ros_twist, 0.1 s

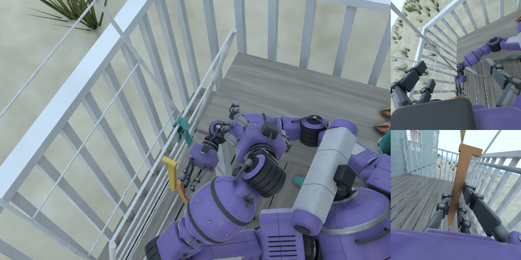R 492 395 741, -65 76 -7, 76 65 0, 19. L 392 167 1151, 81 -28 -51, -52 -74 -42, 128. Camera -161 396 2054, 55 -7 -83, -33 -93 -14

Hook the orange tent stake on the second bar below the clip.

right_twist: {linear: {x: -0.027, y: 0.051, z: -0.003}, angular: {x: 0.08, y: 0.10, z: 0.00}}
right_gripper: {position: 0.010}
left_twist: {linear: {x: 0.000, y: 0.001, z: 0.000}, angular: {x: 0.00, y: 0.00, z: 0.00}}
left_gripper: {position: 0.128}
